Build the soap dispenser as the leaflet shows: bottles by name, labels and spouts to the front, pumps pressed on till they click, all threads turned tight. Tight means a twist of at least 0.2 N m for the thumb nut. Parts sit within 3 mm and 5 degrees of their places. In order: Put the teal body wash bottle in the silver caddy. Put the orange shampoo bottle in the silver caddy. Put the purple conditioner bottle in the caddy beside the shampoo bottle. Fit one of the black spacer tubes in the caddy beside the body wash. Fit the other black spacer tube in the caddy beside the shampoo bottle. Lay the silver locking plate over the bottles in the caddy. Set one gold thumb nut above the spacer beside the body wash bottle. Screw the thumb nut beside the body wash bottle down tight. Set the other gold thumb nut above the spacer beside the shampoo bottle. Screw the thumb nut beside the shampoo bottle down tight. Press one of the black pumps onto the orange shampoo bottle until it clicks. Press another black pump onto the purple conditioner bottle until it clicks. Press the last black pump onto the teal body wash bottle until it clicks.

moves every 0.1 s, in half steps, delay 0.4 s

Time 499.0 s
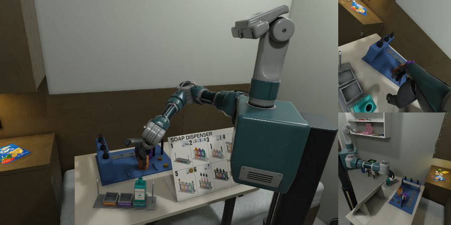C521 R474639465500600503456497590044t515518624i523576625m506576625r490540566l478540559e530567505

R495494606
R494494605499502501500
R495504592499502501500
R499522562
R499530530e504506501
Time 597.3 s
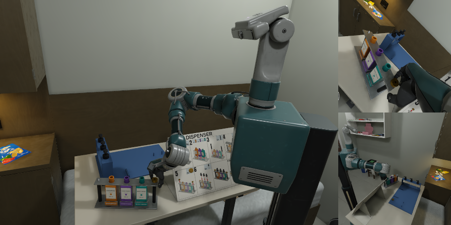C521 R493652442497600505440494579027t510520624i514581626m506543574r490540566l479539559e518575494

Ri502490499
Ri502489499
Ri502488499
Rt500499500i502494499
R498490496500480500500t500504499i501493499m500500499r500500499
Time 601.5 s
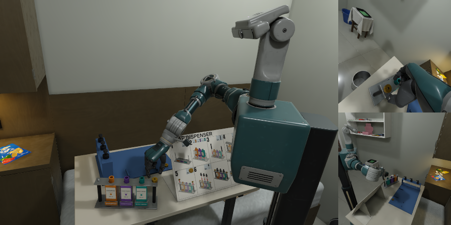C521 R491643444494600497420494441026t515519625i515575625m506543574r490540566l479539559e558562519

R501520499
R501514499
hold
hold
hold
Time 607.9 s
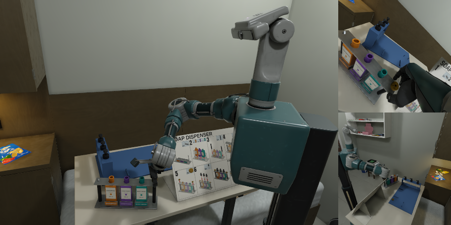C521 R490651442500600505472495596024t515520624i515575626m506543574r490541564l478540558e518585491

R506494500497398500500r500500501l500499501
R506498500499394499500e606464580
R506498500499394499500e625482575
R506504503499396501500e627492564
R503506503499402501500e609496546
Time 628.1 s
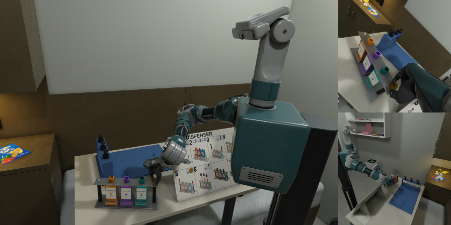C521 R491651443498600505454495589008t512532624i515565625m507545563r490542556l478542551e523591494

hold
hold
R500500497500500500500
hold
hold
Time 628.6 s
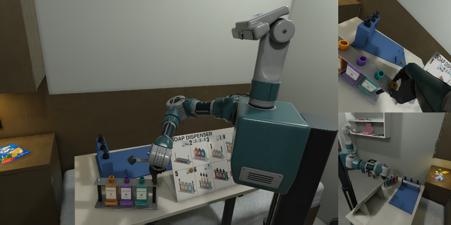C521 R491651443500600505490495599008t513533624i515566625m507545563r490543556l478542551e516584489

hold
R501500499500500500500
hold
Rt504514496i503482494
hold
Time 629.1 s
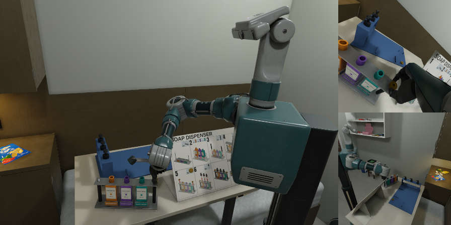C521 R491651443500600505490495599008t515533624i515566625m507545563r490543556l478542551e516584489

hold
R501500496
Rt502515496
R500500497
hold
R498498496t501509497i502490497
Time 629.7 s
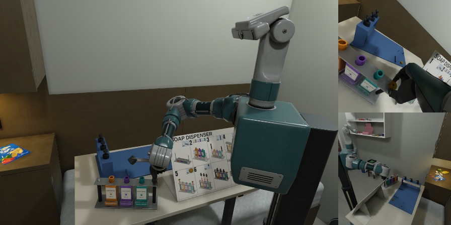C521 R491651443500600505490495599008t517532624i515565625m507545563r490543556l478542551e516585489

R494498494t500502500i500498500e494488497
R490496493t500499500i500501500e490484493
Rt501498500i500501500e493484499
R497498494499498501500t501498500i500501500
Rt500497500i500501500
Rt500491500i501506500m500499503r500498502l500499502
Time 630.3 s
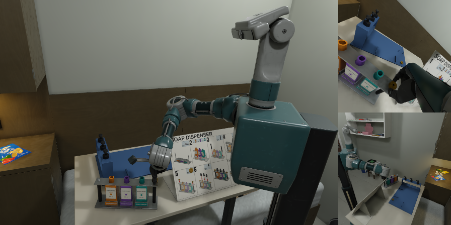C521 R491651443500600505490495599010t516531625i515567625m507545563r490543556l478542551e515583489

Rt499491500i501508500m500499507r500498504l500499503
Rt499493500i501506500m500498507r500498507l501498506
Ri500501500m500500506l500499504
R501498499500490500500i500498500m500500505l500500503e499488501
R503496497500464500500t499499500r500500502l500500502e500466511
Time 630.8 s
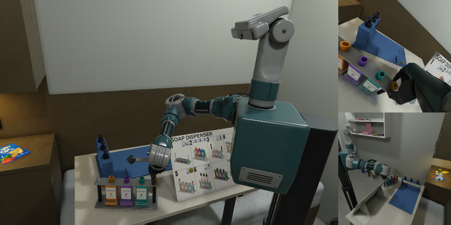C521 R490650442500600504489496599018t517525625i515572626m507544564r490542557l478541552e515582489

R504492498500436500500r500500502
R507490498501416501500
R508492500500404500500r500500502l501500501
R507494501500396500500
R507496501500392500500m500501501e584458574
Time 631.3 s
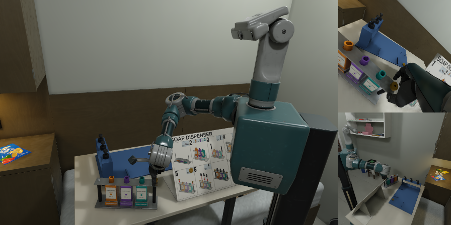C521 R490650442499600504473496596024t515520625i515574626m507543573r490541564l478540557e515577491

R507500501500390500500l500499501e619488586
R506502503497392500500e645506586
R504506504497396500500e639506569
R502506504499404501500e609494546
R500508503499414501500e576488528
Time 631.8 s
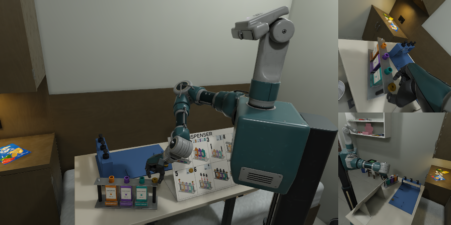C521 R491649443496600503409495540024t515520625i515574626m507543574r490541566l479540559e532567507

R499506501497434500500e546486516
R497502500496464502500
hold
hold
hold
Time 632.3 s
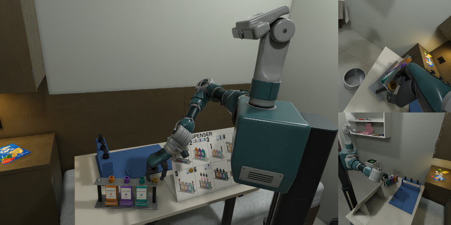C521 R492650444495600500409496458025t515520625i515574626m507544574r490541566l479539559e555566518

R503490497
R503480497e513494504
R501470499e516492504
R501468499e516492504
R500476497e509492503
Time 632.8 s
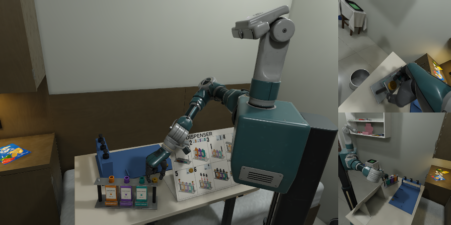C521 R492650444495600498414494450025t515520625i515574626m507544575r490541566l479539559e556565518

hold
hold
hold
R500494494t500499500i500501500
R497490494
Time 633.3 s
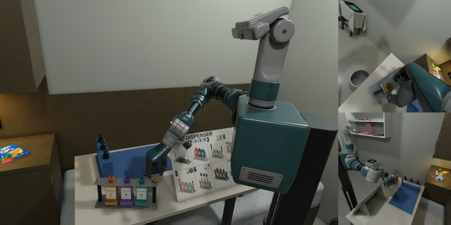C521 R492644444495600498413494450025t515520625i515574626m507544575r490541566l479539559e559564519

R497492494
hold
hold
hold
hold
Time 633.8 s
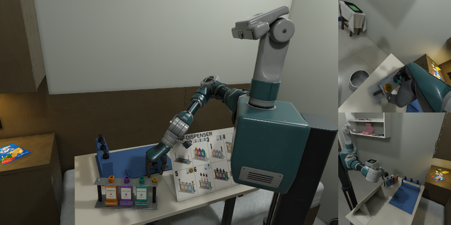C521 R491643444495600498413494450026t515519624i515575626m507544575r490541566l479539559e558563519

R503502497500502503500
R503506497
R504516496
R503524497
R501528496
R500526497
R500520497
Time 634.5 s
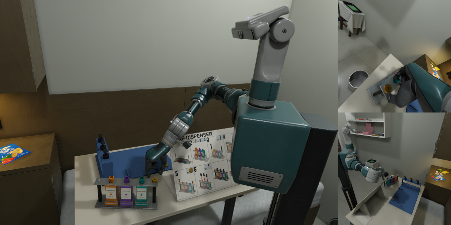C521 R491644444493600498413493451026t515519624i515575626m507544575r490541566l479539559e559565519

R501514499
hold
hold
hold
R504500496500498500500t500506500i500495500
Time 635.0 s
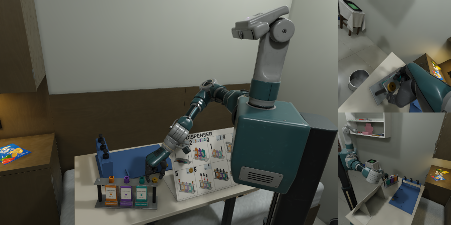C521 R491650444494600498413493451026t515519624i515575626m507544575r490541566l479539559e557569518

R506500497
Ri500494500
Rt500504500i500494500
Rt500504500i500494500
Rt500504500i500494500
Rt500505500i500499500
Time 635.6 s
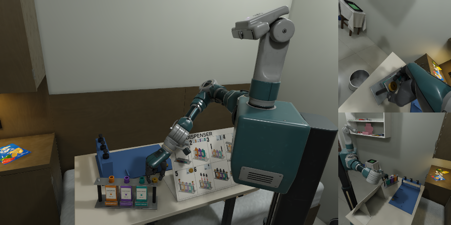C521 R492651444494600498414493450019t515524625i516571626m507544575r490541566l479539559e558569518

Rt500505500
Rt500503499i500493498
Rt500508497i501486496m500500497r500500498l500500498
Rt501514495i503479494r500500497l501500497
R503500497501508499500t501516495i503479494m500500497
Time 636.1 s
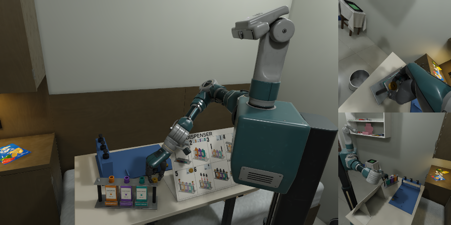C521 R492651444494600498414493450012t515528625i515567626m507544575r490541566l479539559e558569518

R503500497501516499500i503481494m500500497r500500497l501501497
R503500497500526500500m500500497r500500497
R503500497500538500500t502516495m500500497l500500498
R503500497500552500500m500500497r500500497l500500498
R501500496500562500500e470538485
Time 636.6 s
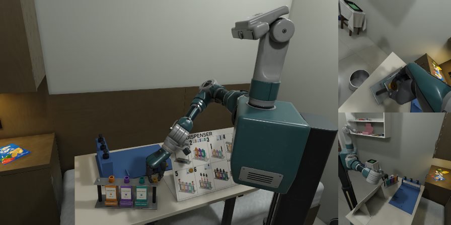C521 R492651443494600498412494453010t515530624i515564626m507544571r490540564l479539557e558570518

R503500494503568500500m500500497r499500497l500501498
R503500494503570500500
R501500493501570499500m500500497r500501498l500501498e438544466
R501500493500570500500
R501500493501570499500
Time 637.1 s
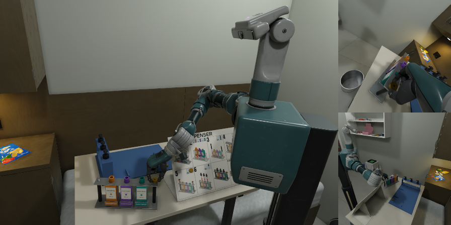C521 R491651443494600500401494492009t515530624i515564626m507544567r491540559l479540553e552579515

R501500493501570499500m500501499r499501499l500501499e439546450
R501498493501570499500
R500498492501568499500e452540449
R500498492501568499500r500501499e442512450
R500500492501568499500e421460452
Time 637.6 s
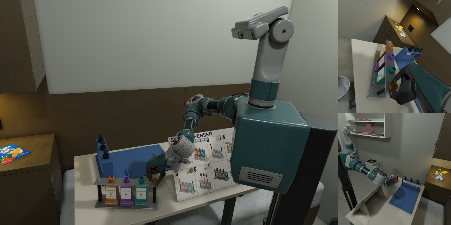C521 R491651443495600503414494551009t514530624i515564626m507544564r490541557l479541551e537591505

R501498493501570499500e417432454
R500496494501570499500t504513496e433436458
R500498494500570500500e451456461
R498498493500564500500e464468468
R500498492499542499500
